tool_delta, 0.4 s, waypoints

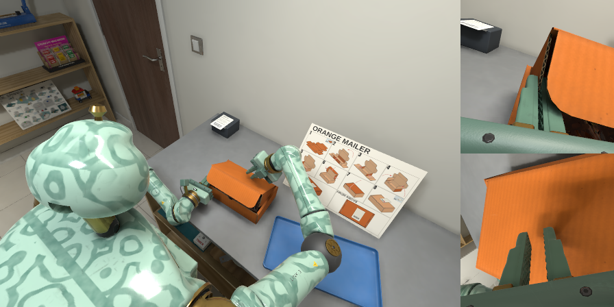R 100 687 570, -47 81 34, 66 58 -48, 16. L -56 733 597, 54 -1 84, 84 -8 -54, 2. Base. Camera 1657, 2 71 70, 100 -2 0

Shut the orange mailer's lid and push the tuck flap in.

R501502501 L499499500500500500499 B500500500
